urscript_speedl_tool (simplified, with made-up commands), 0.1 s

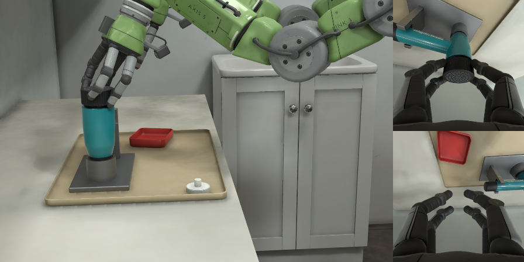R -150 179 1308, -44 90 -1, 2 0 -100, 21, tips 18 -19 146, 18 18 147, -18 18 147, -18 -18 147. L -186 209 1060, -45 87 -19, 38 0 -92, 43, tips 19 30 145, 18 -29 145, -18 -29 146, -18 29 146. Base. Camera 384, -1 26 97, 100 2 0

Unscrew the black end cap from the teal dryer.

right: speedl(in_tool([0.000, 0.000, 0.000, 0.00, 0.00, 0.00]), a=5)
right: rq_move(213)
right: set_thumb([0.000, 0.000, 0.000])
right: set_index([0.000, 0.000, 0.000])
right: set_middle([0.000, 0.000, 0.000])
right: set_ring([0.000, 0.000, 0.000])
left: speedl(in_tool([0.002, -0.006, 0.004, -0.83, 0.02, -1.45]), a=5)
left: rq_move(198)
left: set_thumb([0.000, 0.000, 0.000])
left: set_index([0.000, 0.000, 0.000])
left: set_middle([0.000, 0.000, 0.000])
left: set_ring([0.000, 0.000, 0.000])
set_base([0.000, 0.000, 0.00])
